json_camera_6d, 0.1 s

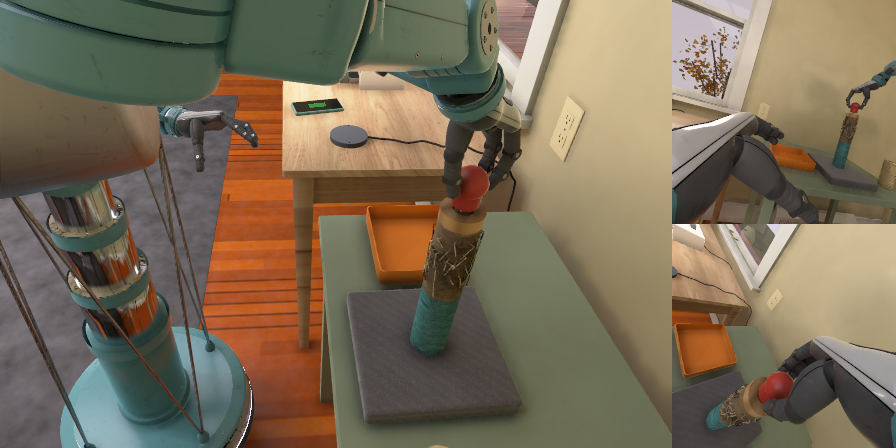R 162 -52 573, -3 77 64, 82 -34 46, 37, tips 15 21 124, 21 73 125, 4 72 125. L -223 -144 961, 47 81 -36, -87 48 -7, 96, tips 15 12 123, 21 -106 124, 4 -106 125. Base. Camera 674, 4 -76 -64
{"right": {"position": [0.162, -0.052, 0.573], "rotation": [-0.571, -0.542, 0.617, 0.821, -0.345, 0.456], "gripper": 0.037, "thumb": [0.015, 0.021, 0.124], "index": [0.021, 0.073, 0.125], "middle": [0.004, 0.072, 0.125]}, "left": {"position": [-0.223, -0.144, 0.961], "rotation": [-0.121, -0.347, -0.930, -0.875, 0.480, -0.066], "gripper": 0.096, "thumb": [0.015, 0.012, 0.123], "index": [0.021, -0.106, 0.124], "middle": [0.004, -0.106, 0.125]}, "base": [0.000, 0.000, 0.000]}

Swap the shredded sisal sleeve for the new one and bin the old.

{"right": {"position": [0.163, -0.052, 0.572], "rotation": [-0.576, -0.540, 0.614, 0.817, -0.348, 0.460], "gripper": 0.022, "thumb": [0.017, 0.044, 0.118], "index": [0.020, 0.058, 0.122], "middle": [0.004, 0.065, 0.123]}, "left": {"position": [-0.223, -0.144, 0.961], "rotation": [-0.121, -0.347, -0.930, -0.875, 0.480, -0.066], "gripper": 0.096, "thumb": [0.015, 0.012, 0.123], "index": [0.021, -0.106, 0.124], "middle": [0.004, -0.106, 0.125]}, "base": [0.000, 0.000, 0.000]}
